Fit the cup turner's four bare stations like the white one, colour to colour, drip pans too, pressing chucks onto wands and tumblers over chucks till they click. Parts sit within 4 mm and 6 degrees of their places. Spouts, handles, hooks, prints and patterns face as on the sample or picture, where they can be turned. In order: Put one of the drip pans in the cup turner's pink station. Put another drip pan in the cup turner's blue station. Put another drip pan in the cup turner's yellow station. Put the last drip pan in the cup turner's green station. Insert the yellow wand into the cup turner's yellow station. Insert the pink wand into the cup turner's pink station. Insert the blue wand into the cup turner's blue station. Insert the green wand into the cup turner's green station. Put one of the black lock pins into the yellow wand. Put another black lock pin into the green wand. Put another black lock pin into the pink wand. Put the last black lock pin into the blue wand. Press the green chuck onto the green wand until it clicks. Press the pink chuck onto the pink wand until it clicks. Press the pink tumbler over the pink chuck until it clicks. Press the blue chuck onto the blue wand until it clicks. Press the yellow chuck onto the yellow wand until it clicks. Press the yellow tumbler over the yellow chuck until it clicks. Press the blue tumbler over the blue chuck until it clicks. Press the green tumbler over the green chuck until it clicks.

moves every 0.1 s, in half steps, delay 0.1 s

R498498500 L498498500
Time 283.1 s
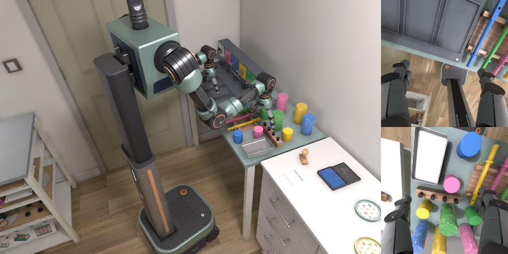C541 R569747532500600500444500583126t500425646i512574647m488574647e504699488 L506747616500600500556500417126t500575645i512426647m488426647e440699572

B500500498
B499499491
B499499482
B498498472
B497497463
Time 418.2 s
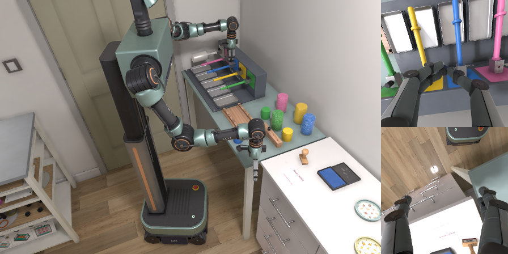C541 R548761467500600500509500600126t500425646i512574647m488574647e469713473 L542733674492600500486499599007t500513645i512490647m488488646e467676665

hold
hold
L495496515500500498500
L489496541499502496500
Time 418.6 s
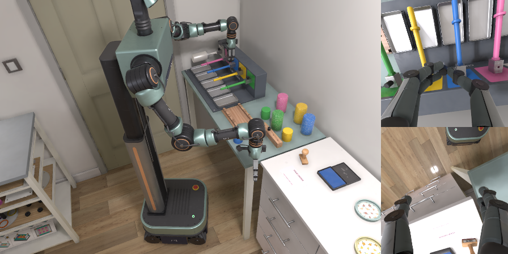C541 R548761467500600500509500600126t500425646i512574647m488574647e469713473 L542733674492600500486498599007t500513645i512490647m488488646e467676665

L485496568499502496500
L481496588497504493500
L484496601498504491500
L488498610500504492500
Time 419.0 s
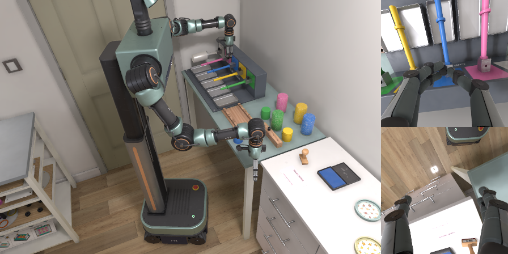C541 R548761467500600500509500600126t500425646i512574647m488574647e469713473 L540733684494600500487500599007t500513645i512490647m488488646e465669669

L493502605499504496500
L495506597499504496500
L496510573
L497512549502502498500
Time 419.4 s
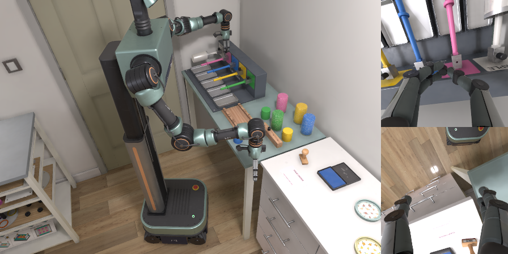C541 R548761467500600500509500600126t500425646i512574647m488574647e469713473 L538733709500600497491503600007t500513645i512490647m488488646e472669667

L497506522
L497500503502502500500
hold
hold
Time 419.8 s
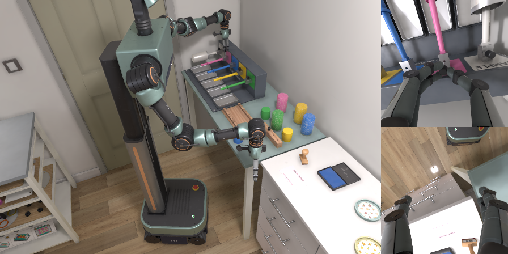C541 R548761467500600500509500600126t500425646i512574647m488574647e469713473 L538736716500600498492502600007t500513645i512490647m488488646e478669664

L496500499507500497500
L497504497511500496500
L495504497
L497504497m500507497
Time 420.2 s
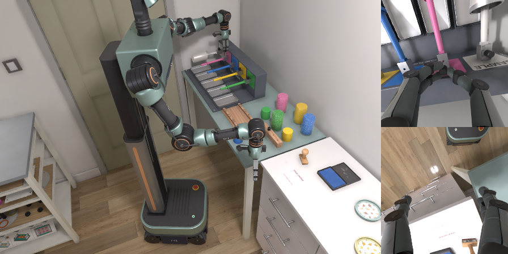C541 R548761467500600500509500600126t500425646i512574647m488574647e469713473 L538736716501600502492498600007t500513645i512490647m488488646e475670666

L497512495
L499516496
L497510497
hold
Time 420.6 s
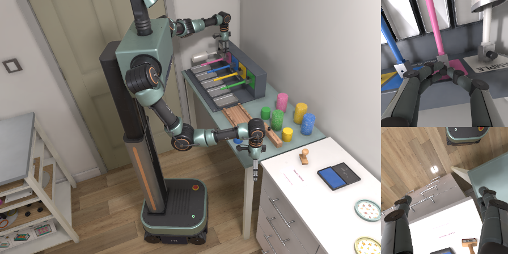C541 R548761467500600500509500600126t500425646i512574647m488574647e469713473 L538739716502600502492498600007t500513645i512490647m488488646e475671665

L496502499
hold
hold
L498516498504500493500t500492497i500506498
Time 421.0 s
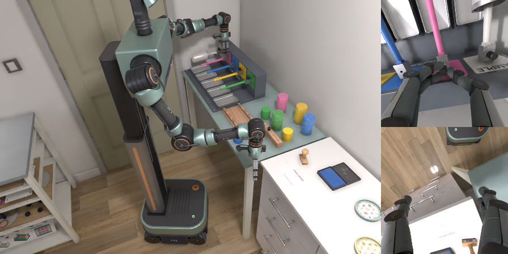C541 R548761467500600500509500600126t500425646i512574647m488574647e469713473 L538739716502600503492498600007t500513645i512490647m488488646e475671665

L497530497505500485500t500487494i500510496m500511496
L494534499505500485500t500485493i500511496m500512495
L494530499503500488500t500485493m500513495
L498518500
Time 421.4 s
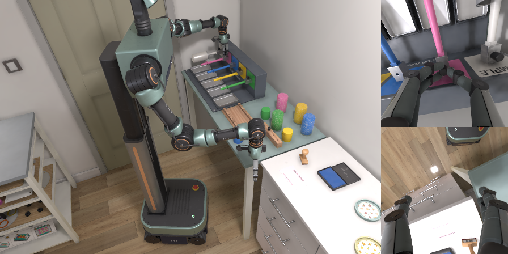C541 R548761467500600500509500600126t500425646i512574647m488574647e469713473 L538744716509599506492495600006t500512645i512491646m488489646e469672667

L500508500i500511495
hold
hold
Lt500489495i500508497m500509496
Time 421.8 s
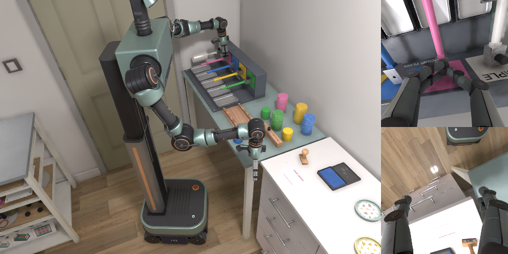C541 R548761467500600500509500600126t500425646i512574647m488574647e470713473 L538746716511599506492495600005t500512645i512491646m488489646e468672667

L498500500t500496499i500503499m500503499
Lt500501500i500499500m500499500
Lt500502500i500498500m500498500
Lt500503500i500497500m500497500
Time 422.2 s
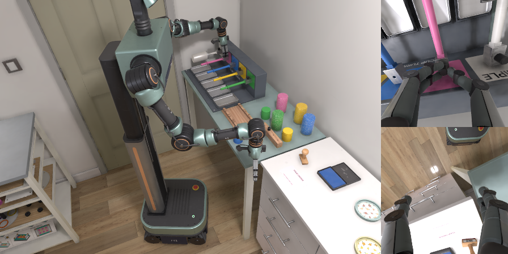C541 R548761467500600500509500600126t500425646i512574647m488574647e469713473 L538746716511599506492495600008t500514645i512490646m488488646e468672667

L498496498t500504500i500496500m500496500
L495480497i500495501
L490462492t500501500m500498500
L490454469499494506500i500495500
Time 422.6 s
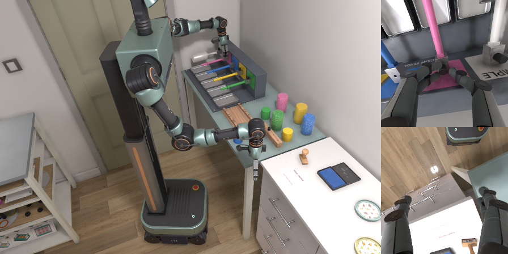C541 R548761467500600500509500600126t500425646i512574647m488574647e469713473 L538744716511599506492495600016t500518645i512486646m488484646e467671667

L494454443495488513500t500501500m500499500
L502466415492484517500i500497500
L511482394493482515500
L517496385494482511500m500499501
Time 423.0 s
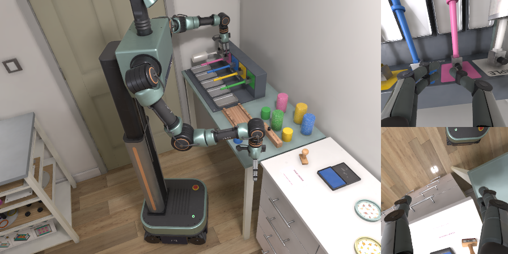C541 R548761467500600500509500600126t500425646i512574647m488574647e469713473 L537736703502600503483497599019t500518645i512482646m488483646e464666670

L519498385494480509500
L520500390495480505500
L523502388495482503500
L522502384495482503500
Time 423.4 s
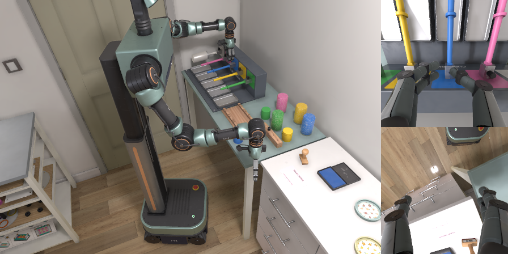C541 R548761467500600500509500600126t500425646i512574647m488574647e469713473 L542737680497600500470499595020t500519645i512482646m488482647e465673667

L522502384495480503500
L523504386498480502500
L523504388498482502500
L524506391497482503500
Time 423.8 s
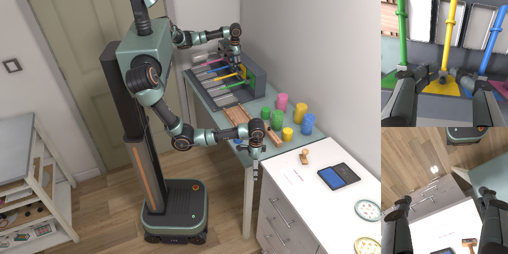C541 R548761467500600500509500600126t500425646i512574647m488574647e469713473 L547738659495600497458501591020t500519645i512482646m488482647e470686658

L527510389495480503500
L532514390496480501500
L539522396498480502500
L546534402498478502500
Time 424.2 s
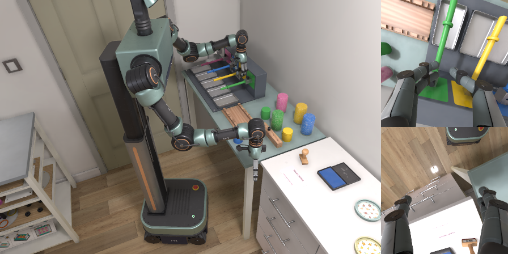C541 R548761467500600500509500600126t500425646i512574647m488574647e469713473 L554741633494600493445502583020t500519645i512482646m488482647e478698641

L548546410498478502500
L547556424498480500500
L545560436498482500500
L535548454498486500500
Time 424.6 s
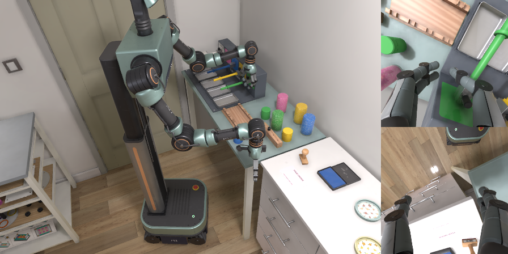C541 R548761466500600500509500600126t500425646i512574647m488574647e469713473 L565751616494599491433503574020t500519645i512482646m488482647e488704621

L526534467500490500500
L512516484
L501504494500498498500
hold
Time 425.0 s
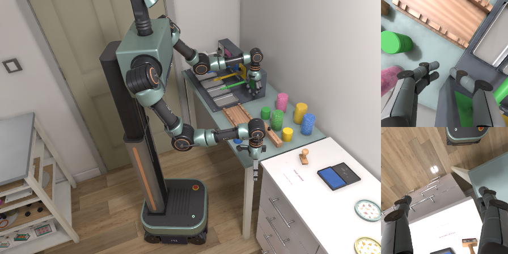C541 R548761467500600500509500600126t500425646i512574647m488574647e469713473 L570758610494599490428502570020t500519645i512482646m488482647e493703613

L496498501
hold
hold
L500498502
L499498504
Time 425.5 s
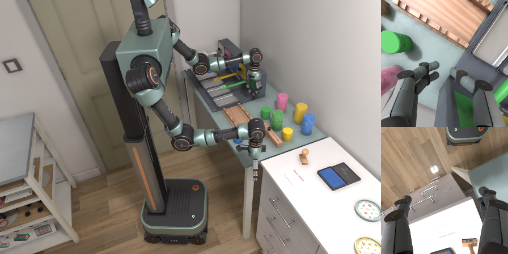C541 R548761467500600500509500600126t500425646i512574647m488574647e469713473 L570758610494599490428503569020t500519645i512482646m488482647e493704613

hold
hold
hold
B499496495
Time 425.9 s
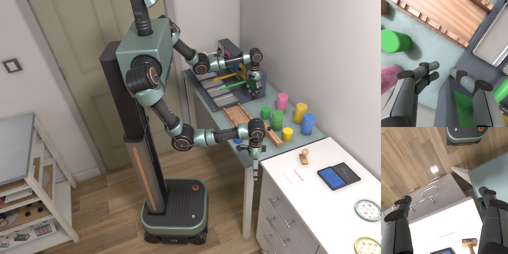C541 R548761467500600500509500600126t500425646i512574647m488574647e469713473 L570758610494599490428503569020t500519645i512482646m488482647e493703613

B496486481
B492474464
B490467454
B491469456
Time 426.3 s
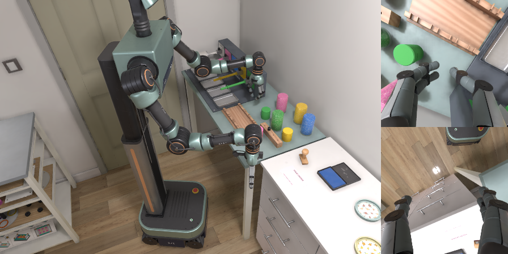C541 R541761453499600499516501599126t500425646i512574647m488574647e464713466 L572759595494599490433503574020t500519645i512482646m488482647e495703605

B494479471
hold
hold
hold
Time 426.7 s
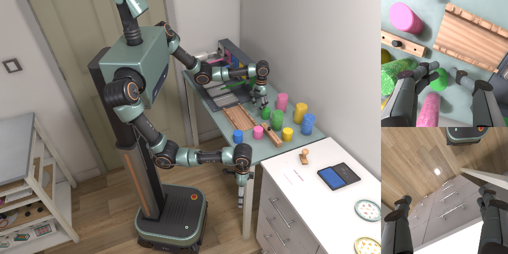C541 R530762434500600501523499597126t500425646i512574647m488574647e453713453 L571757573493599492439502579020t500519645i512482646m488482647e497703589

hold
hold
hold
hold
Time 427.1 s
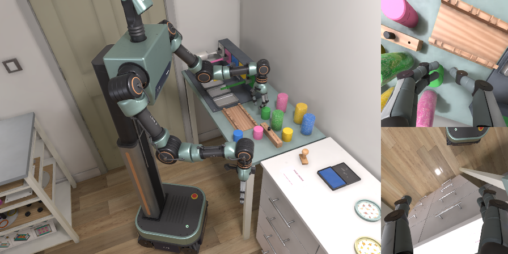C541 R532761438500600500522500597126t500425646i512574647m488574647e454713455 L573758577493599491438503579020t500519645i512482646m488482647e497703590

hold
hold
hold
L498498483500498500500
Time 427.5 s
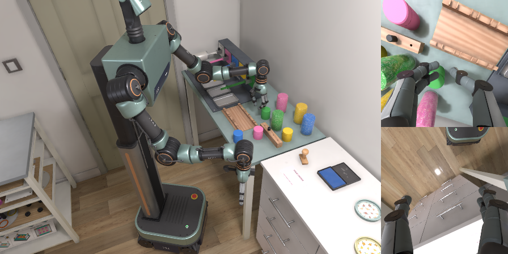C541 R531761437500600500522500597126t500425646i512574647m488574647e454713454 L572758576493599491438503579020t500519645i512482646m488482647e497703590

L495498460502496498500
L493498431505492497500
L493498412507490495500
L500500400507488495500
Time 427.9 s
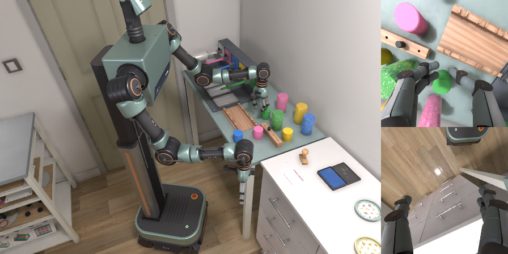C541 R531761437500600500522500597126t500425646i512574647m488574647e454713455 L572758566495600493435502576020t500519645i512482646m488482647e496705584

L508506397507488495500
L525512407507486495500
L540516423507486495500
L540516449505488495500
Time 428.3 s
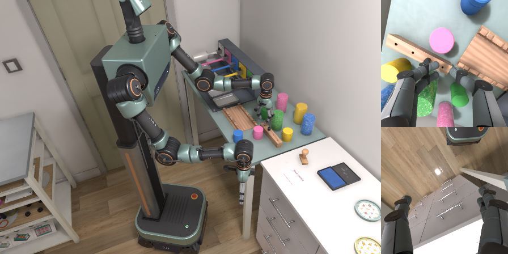C541 R531761437500600500522500597126t500425646i512574647m488574647e454713455 L576760546498600498428500570020t500519645i512482646m488482647e498703568

L531516472503490497500
L515510489500494498500
hold
hold
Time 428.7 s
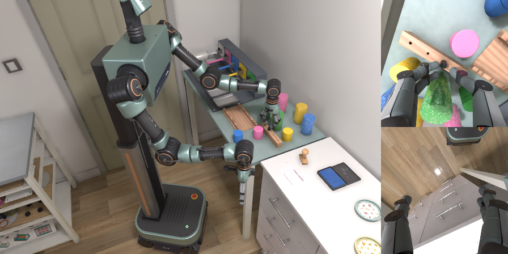C541 R531761437500600500522500597126t500425646i512574647m488574647e454713455 L582764540499600500424499565020t500519645i512482646m488482647e505695561

hold
L498506502
L498514500
L498520500
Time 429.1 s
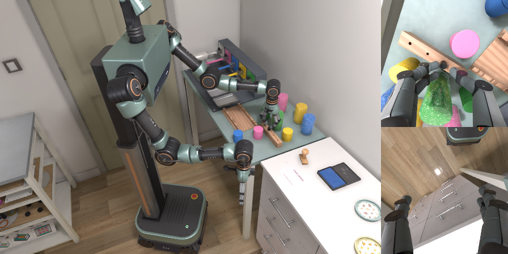C541 R531761437500600500522500597126t500425646i512574647m488574647e454713454 L582765540500600500424500565020t500519645i512482646m488482647e505695561

L496522501
L496518501
L498512502
hold
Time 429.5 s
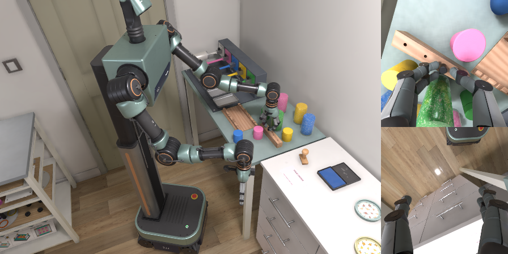C541 R531761437500600500522500597126t500425646i512574647m488574647e454713454 L581769540500600500424500565020t500519645i512482646m488482647e506694561

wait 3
L496498501
hold
L496496499
L496496499
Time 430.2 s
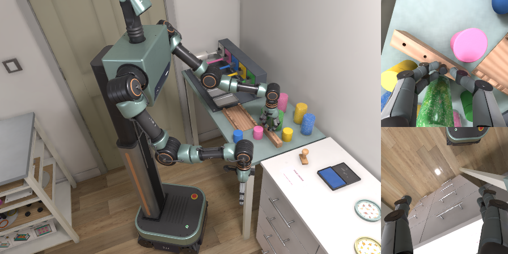C541 R531761437500600500522500597126t500425646i512574647m488574647e454713454 L581770540500600500424500565020t500519645i512482646m488482647e506694561

hold
hold
Lt500497501i500503501m500505500
L498500502t500496501i500504501m500506500
Lt500496500i500505500m500506500
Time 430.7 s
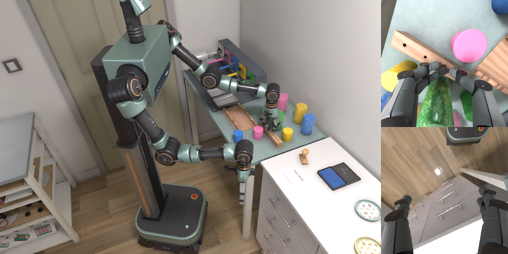C541 R531761437500600500522500597126t500425646i512574647m488574647e454713454 L581769540500600500424500565017t500517646i512483647m488484647e506694561

Lt500494500i500506500m500506500
Lt500494500i500506500m500506500
Lt500499500i500506500m500501500
Lt500497498i500502498m500503498
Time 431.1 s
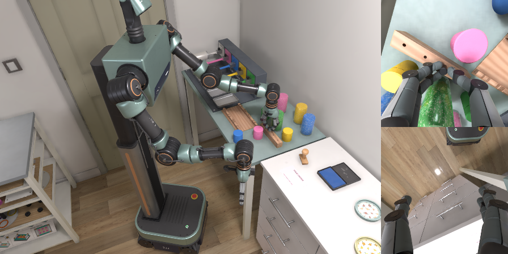C541 R531761437500600500522500597126t500425646i512574647m488574647e454713454 L581770540500600500424500565008t500514647i512488648m488488648e506694561

L496496501t500493497i500504498m500506497
L496480501t500492497
L496462501
L496450501i500504498
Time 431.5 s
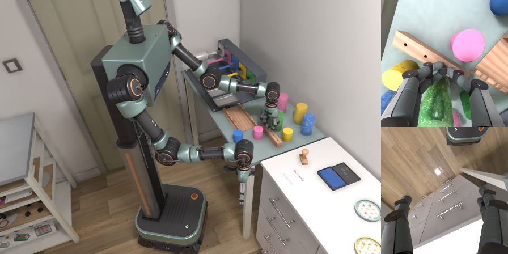C541 R531761437500600500522500597126t500425646i512574647m488574647e454713454 L581767540500600500424500565007t500513646i512488647m488489647e506695561

L490446506
L476442525496506499500
L460446551496512499500t500493497i500505498m500506498
L454450578496516499500
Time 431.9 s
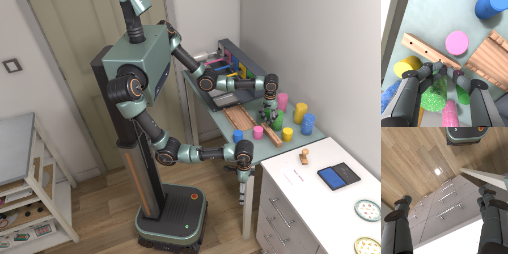C541 R531761437500600500522500597126t500425646i512574647m488574647e454713454 L578756543501600498426501567007t500513646i512489647m488489647e502699563

L456454597496518499500t500492496i500506498m500507497
L463462604496518501500t500492497
L468464608496516501500
L474466609498514502500
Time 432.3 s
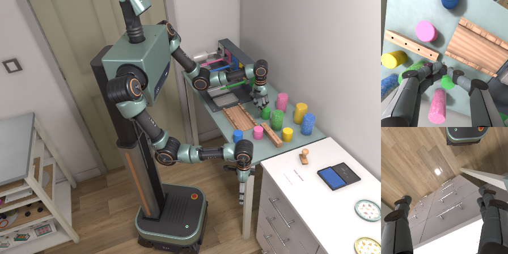C541 R531761437500600500522500597126t500425646i512574647m488574647e454713454 L570747563501600495435504576007t500513645i512489646m488489647e493707578

L474466609498516502500
L473466611498516502500
L473468611498514502500
L473472613498514502500
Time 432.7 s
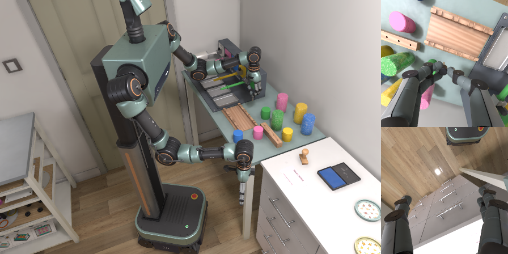C541 R531761437500600500522500597126t500425646i512574647m488574647e454713454 L565741586500600493444505583007t500513646i512489646m488489647e490705601

L471476612498514502500
L471478612498514502500
L471478612498514502500
L473476613498516500500
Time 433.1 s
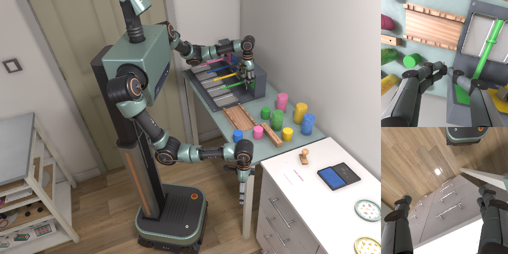C541 R531761437500600500522500597126t500425646i512574647m488574647e454713454 L559736610498600492453506588007t500513646i512489646m488489647e484695626

L476476609498516500500
L482476611500516500500
L486476610500514500500
L489478614502516502500
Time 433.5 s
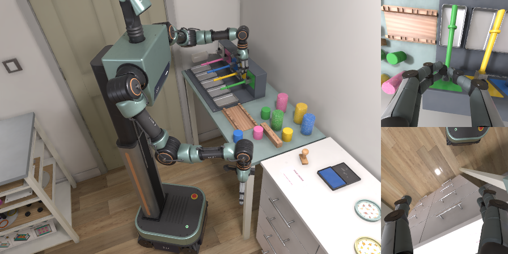C541 R531761437500600500522500597126t500425646i512574647m488574647e454713454 L555732633497600491463507593007t500513646i512489646m488489647e478677644

L489484616502516502500
L486492612502516502500
L481496613502516500500
L480502610502518500500
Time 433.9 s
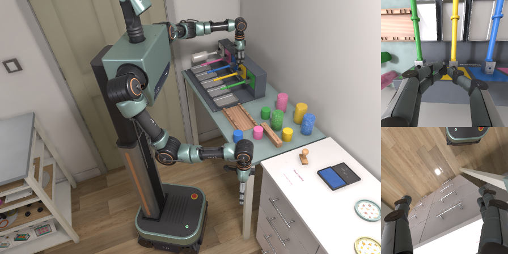C541 R531761437500600500522500597126t500425646i512574647m488574647e454713454 L553729657494600492474506596007t500513646i512489646m488489647e477667649

L477506614502518498500
L475514603505516495500
L475522595508516492500
L480524573508514492500
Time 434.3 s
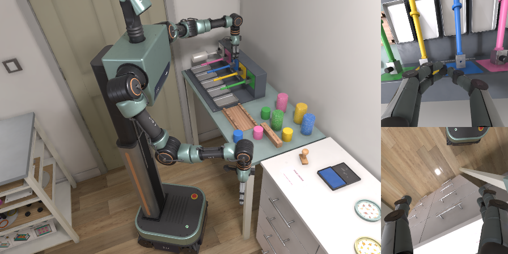C541 R531761437500600500522500597126t500425646i512574647m488574647e454713454 L549731678495600493484506598007t500513646i512489646m488489647e480665649

L486520546506512491500
L491512521
hold
L498498498
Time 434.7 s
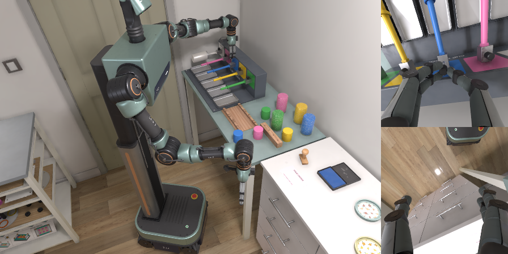C541 R531761437500600500522500597126t500425646i512574647m488574647e454713454 L547736690500600497492503600007t500513646i512489646m488489647e480665649

hold
hold
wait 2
L497496495
hold
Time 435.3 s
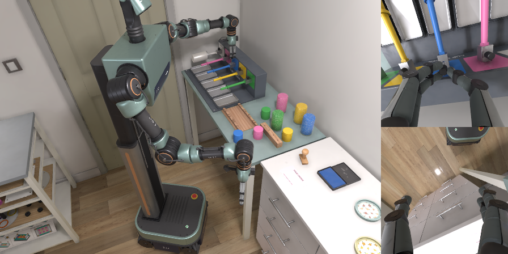C541 R531761437500600500522500597126t500425646i512574647m488574647e454713454 L547736690500600497492503600007t500513646i512489646m488489647e480666649

hold
hold
L497500497
L499504496
L499512496
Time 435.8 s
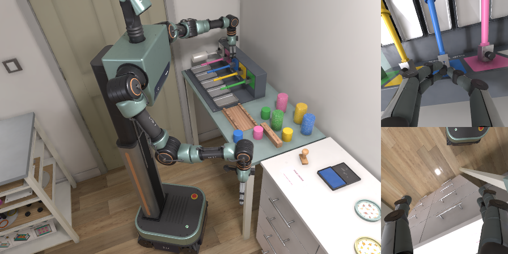C541 R531761437500600500522500597126t500425646i512574647m488574647e454713454 L547736689500600498492502600007t500513646i512489646m488489647e480666649

L497516497
L497510497
hold
hold
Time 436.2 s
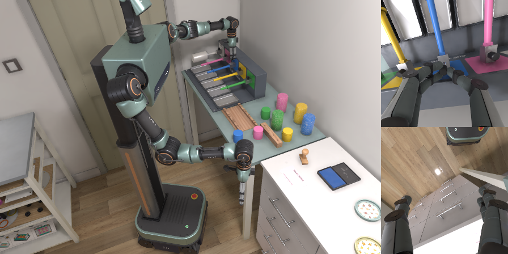C541 R531761437500600500522500597126t500425646i512574647m488574647e454713454 L547739689500600498492502600007t500513646i512489646m488489647e481667648

hold
L496496499
L497488497
L497480497
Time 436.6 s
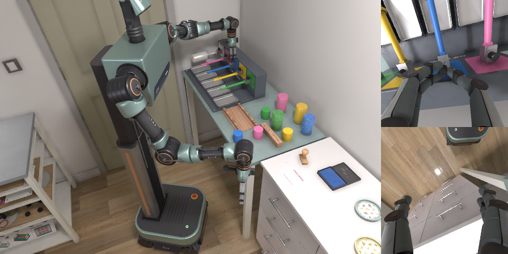C541 R531761437500600500522500597126t500425646i512574647m488574647e454713454 L547738689500600498492502600007t500513646i512489646m488489647e481667648

L497476497
L495482497
hold
hold
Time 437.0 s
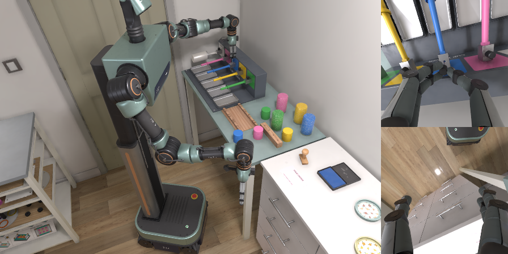C541 R531761437500600500522500597126t500425646i512574647m488574647e454713454 L547735689500600498492502600007t500513646i512489647m488489647e480666649

hold
hold
hold
L498502500498500498500
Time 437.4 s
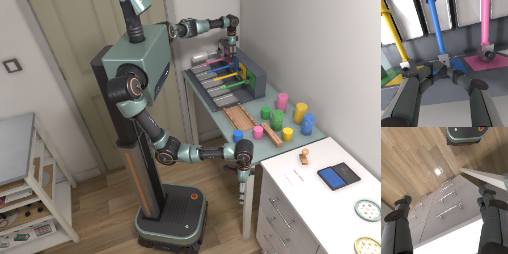C541 R531761437500600500522500597126t500425646i512574647m488574647e454713454 L547736689500600497492503600007t500513646i512489647m488489647e480666649

L498510502
L498516500498500498500
L498518498
L497510497
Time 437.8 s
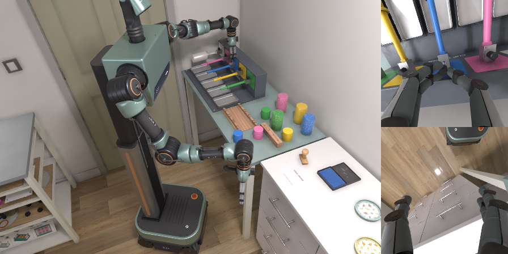C541 R531761437500600500522500597126t500425646i512574647m488574647e454713454 L548738690502600496492504600007t500513646i512489647m488489647e481667648

L497504497
hold
Lm500506498
L497502497500500498500t500490496i500507498m500507498
